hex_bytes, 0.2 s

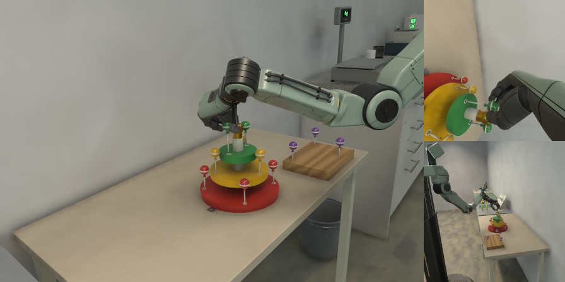R 26 306 951, 36 67 65, -87 0 49, 20, tips 19 36 148, 30 76 150, 8 75 150, -13 51 67. Camera 547, -2 35 94, 100 6 0

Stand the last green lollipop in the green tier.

81D81283E800800800F31800800800800800800800800800800800800
